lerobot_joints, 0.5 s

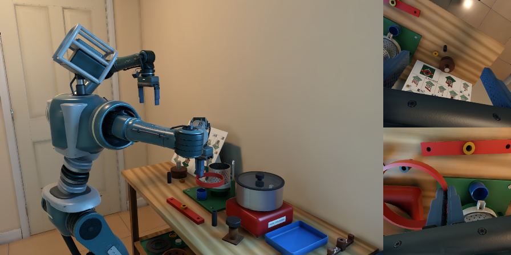R joints 67 82 -71 124 85 -88 40, 347 -350 187, 0 0 -100, -2 100 0, 4. L joints 129 12 -89 90 -52 98 -99, 353 -15 462, 0 0 -100, 0 100 0, 110. Torso joints 427. Base. Camera -492 -1146 640, 69 69 -22, 70 -71 -2
{"right_j1.pos": 66.9, "right_j2.pos": 82.3, "right_j3.pos": -70.9, "right_j4.pos": 124.1, "right_j5.pos": 85.4, "right_j6.pos": -88.3, "right_j7.pos": 40.2, "right_grip.pos": 4, "left_j1.pos": 128.6, "left_j2.pos": 12.0, "left_j3.pos": -89.1, "left_j4.pos": 89.8, "left_j5.pos": -52.0, "left_j6.pos": 98.4, "left_j7.pos": -99.1, "left_grip.pos": 100, "t1.pos": 427.4, "forward.pos": 0.0, "left.pos": 0.0, "turn_left.pos": 0.0}

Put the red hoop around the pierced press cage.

{"right_j1.pos": 74.6, "right_j2.pos": 58.5, "right_j3.pos": -72.5, "right_j4.pos": 106.1, "right_j5.pos": 83.4, "right_j6.pos": -96.0, "right_j7.pos": 44.8, "right_grip.pos": 0, "left_j1.pos": 128.6, "left_j2.pos": 12.0, "left_j3.pos": -89.0, "left_j4.pos": 89.6, "left_j5.pos": -52.0, "left_j6.pos": 98.5, "left_j7.pos": -99.1, "left_grip.pos": 100, "t1.pos": 426.5, "forward.pos": -0.1, "left.pos": 0.1, "turn_left.pos": 0.0}
